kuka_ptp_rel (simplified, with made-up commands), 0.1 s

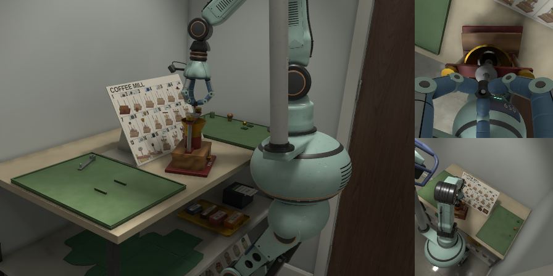R joints -26 -4 135 5 42 118, 258 155 228, -3 11 -99, -11 -99 -10, 16, tips 0 -17 132, 13 7 132, -14 7 132. Torso joints 287. Base. Camera -533 1267 563, 52 -79 -32, -82 -56 6

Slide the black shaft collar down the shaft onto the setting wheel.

PTP_REL {A1 0.10, A2 1.20, A3 0.63, A4 0.23, A5 -1.81, A6 -0.39}
GRIP(1.0)
